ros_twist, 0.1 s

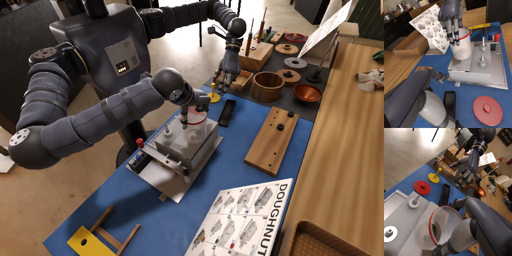R 483 -33 193, 1 0 -100, -5 100 0, 84, tips 15 -4 125, 23 96 126, 6 95 126, -10 43 56, -22 42 51. L 440 205 168, -24 -20 -95, -64 77 0, 96, tips 15 12 123, 23 -106 124, 6 -106 125, -10 -40 67, -21 -38 61. Base. Camera 762 -371 625, -43 50 -75, 80 60 -5

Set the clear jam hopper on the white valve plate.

right_twist: {linear: {x: 0.000, y: 0.000, z: 0.000}, angular: {x: 0.00, y: 0.00, z: 0.00}}
right_gripper: {position: 0.069}
right_thumb: {thumb_x: -0.003, thumb_y: -0.046, thumb_z: 0.000}
right_index: {index_x: 0.004, index_y: 0.024, index_z: -0.003}
right_middle: {middle_x: -0.001, middle_y: 0.023, middle_z: 0.010}
right_ring: {ring_x: 0.000, ring_y: 0.000, ring_z: 0.000}
right_little: {little_x: 0.000, little_y: 0.000, little_z: 0.000}
left_twist: {linear: {x: 0.034, y: 0.013, z: -0.006}, angular: {x: 0.03, y: -0.03, z: 0.04}}
left_gripper: {position: 0.096}
left_thumb: {thumb_x: 0.003, thumb_y: -0.068, thumb_z: 0.014}
left_index: {index_x: -0.007, index_y: 0.032, index_z: 0.011}
left_middle: {middle_x: -0.002, middle_y: 0.045, middle_z: 0.004}
left_ring: {ring_x: 0.000, ring_y: 0.000, ring_z: 0.000}
left_little: {little_x: 0.000, little_y: 0.000, little_z: 0.000}
cmd_vel: {linear: {x: 0.000, y: 0.000}, angular: {z: 0.00}}
